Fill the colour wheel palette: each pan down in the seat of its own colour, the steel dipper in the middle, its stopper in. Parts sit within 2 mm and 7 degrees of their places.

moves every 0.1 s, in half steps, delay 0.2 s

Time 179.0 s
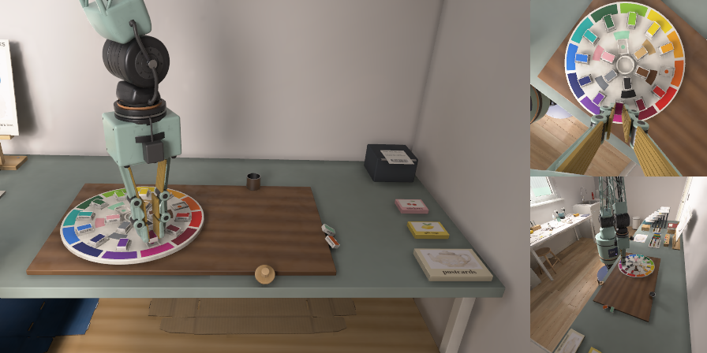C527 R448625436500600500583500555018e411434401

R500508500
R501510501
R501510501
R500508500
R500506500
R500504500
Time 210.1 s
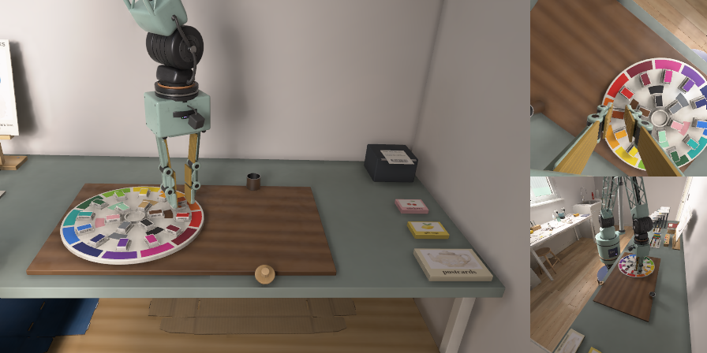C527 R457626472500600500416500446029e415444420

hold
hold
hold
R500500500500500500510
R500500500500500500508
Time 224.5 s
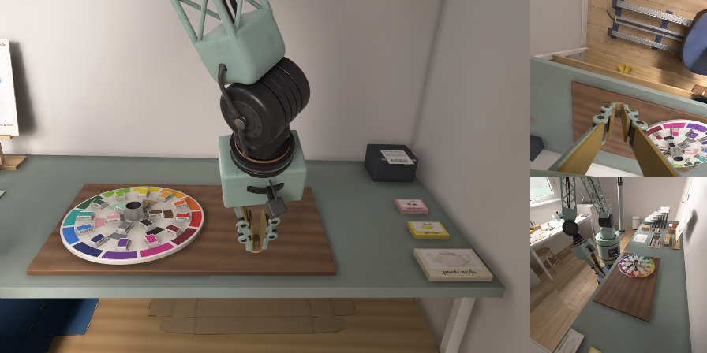C527 R501616417499590543402507484014e438438367

R411494555487498501500
R413498554486498503500
R413500554486498503500
R413500554487500501500
R413500554489500503500
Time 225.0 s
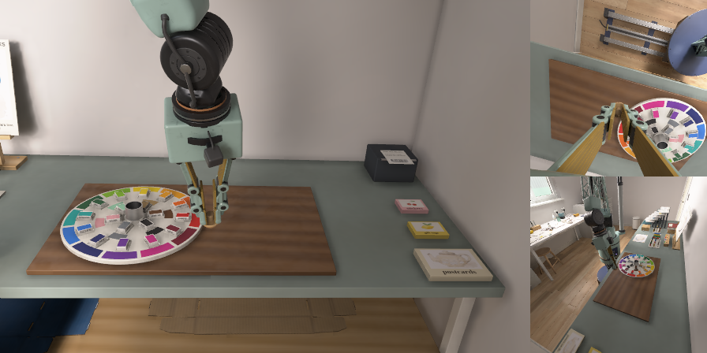C527 R478611431500595530402506483014e419431379

R411500555487500504500
R413500554487498504500
R413500554487498504500
R420500550487500504500
R430502545487500504500
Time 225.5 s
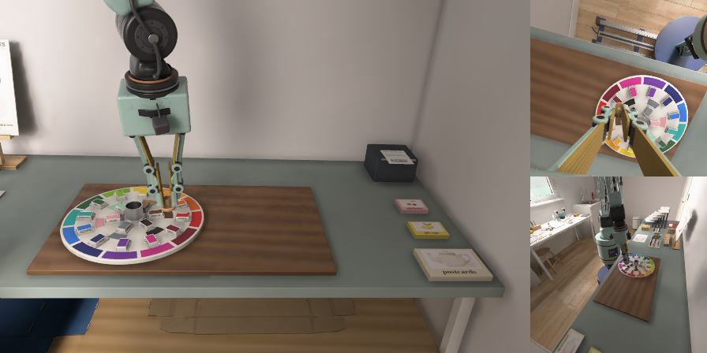C527 R454611446501599516402504482014e404428392

R444504534489500503500
R457508525490500504500
R471512516493500504500
R483516511
R493516504499500501500
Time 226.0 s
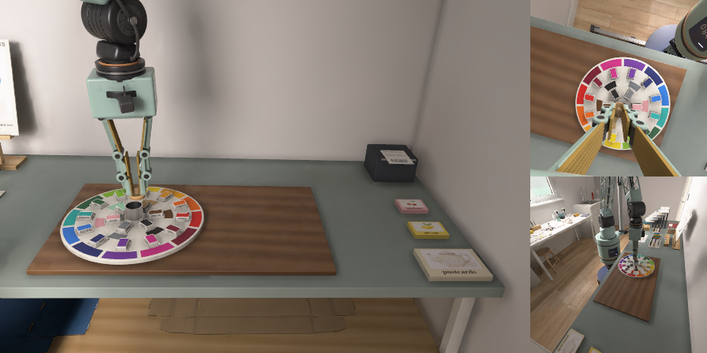C527 R435612458502600502402502481014e395429403

R499516501
R500510500
R500506500
hold
hold
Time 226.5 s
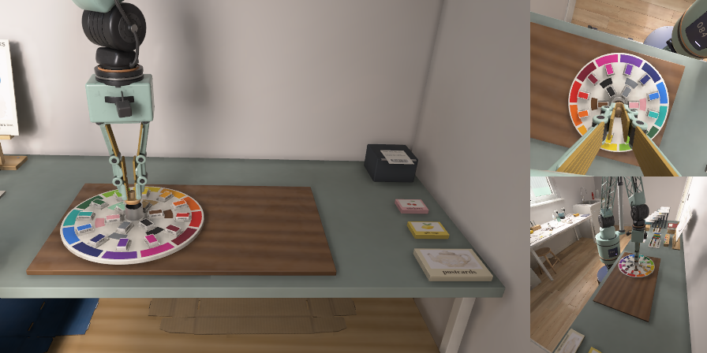C527 R432616460500600500402500481014e397432407

hold
R501502499
R500506497
R500508497
R500510500
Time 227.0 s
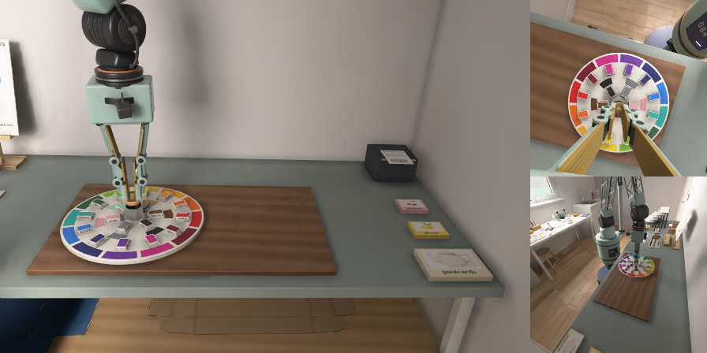C527 R432617459500600500402500481014e397432408

R501510501
R501510501
hold
R500502500
hold
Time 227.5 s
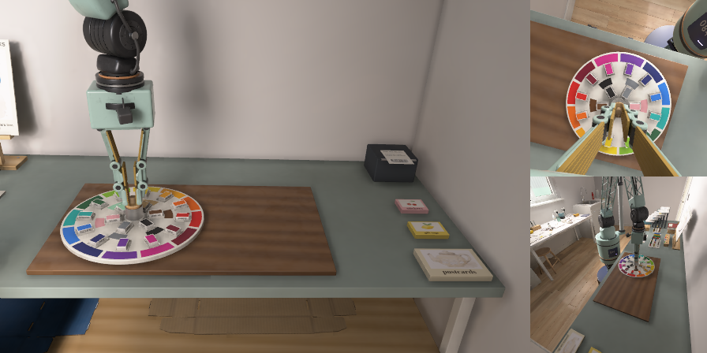C527 R432619459500600500402500481014e398433409

hold
R499508501
R499514501
R499520501
R499522499
R500526500
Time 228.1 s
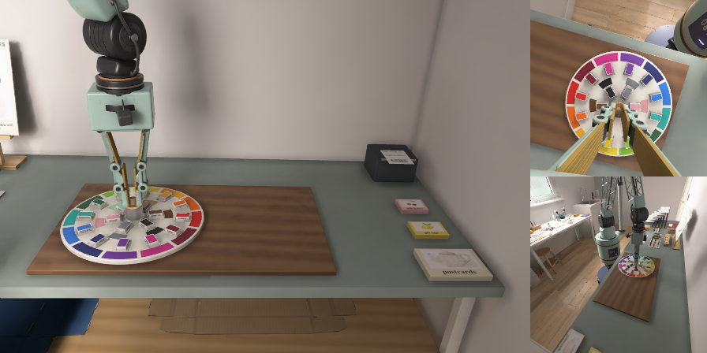C527 R432620459500600500402500481015e399433410

R500530500
hold
hold
R497516500
R497504500500500500513
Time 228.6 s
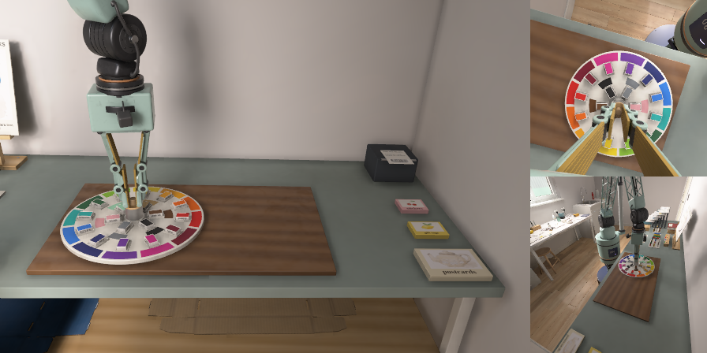C527 R432621459500600500402500481015e399434411

R499502499
hold
R500504500
hold
R500492500
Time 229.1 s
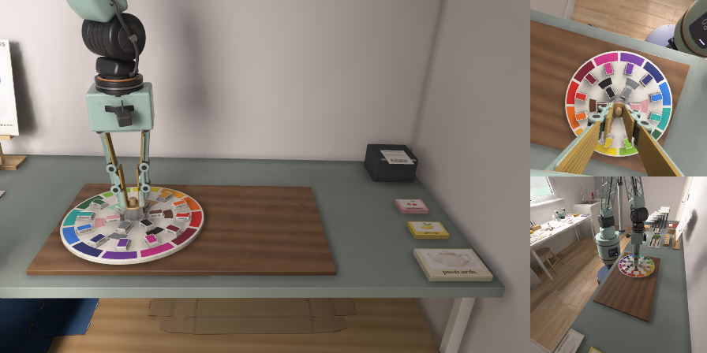C527 R432620459501600500402501481027e398433410

R500478500499500501540
R499458499500500500540
R497442497500500500540
R490430487500500500540
R486426480500500500538
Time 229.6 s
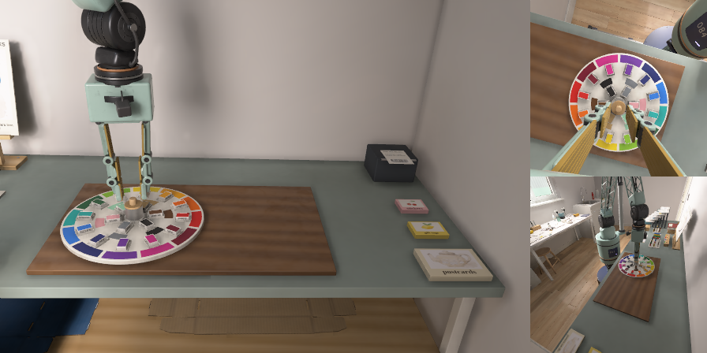C527 R432614459500600500402500481045e396431407

R481428471
R478436468
R481450471
R483458474
R489472483
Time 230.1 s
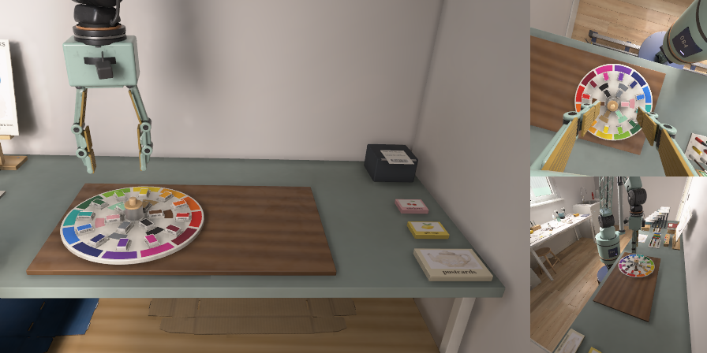C527 R428595453501600501402501481090e384422389

R494482491
R497494497
R499498499
hold
hold
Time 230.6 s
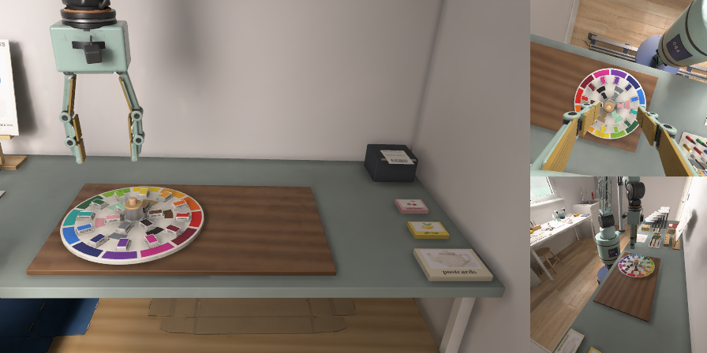C527 R425589449501600500402501481090e379420381

hold
hold
hold
hold
hold
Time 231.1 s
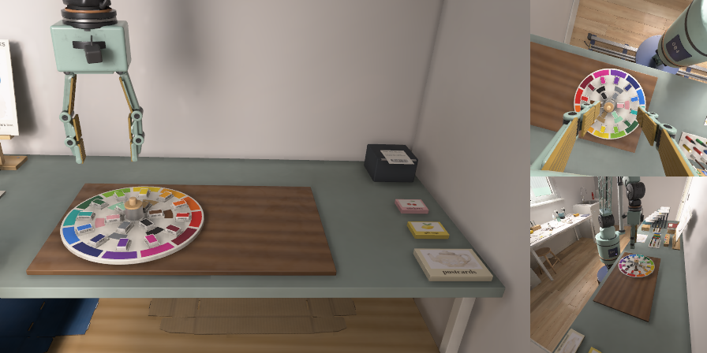C527 R425589449500600500402501481090e379420381

hold
hold
hold
hold
hold
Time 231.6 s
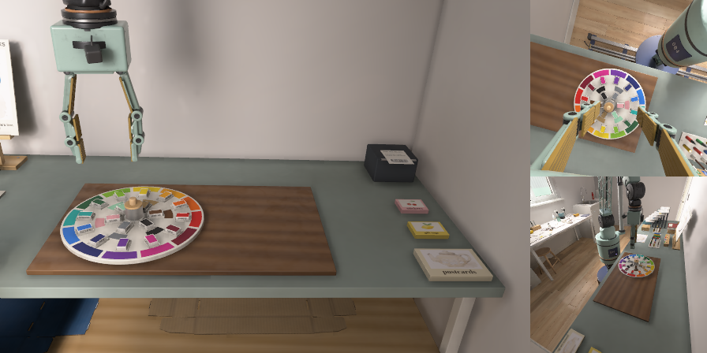C527 R425589449500600500402501481090e379420381

done
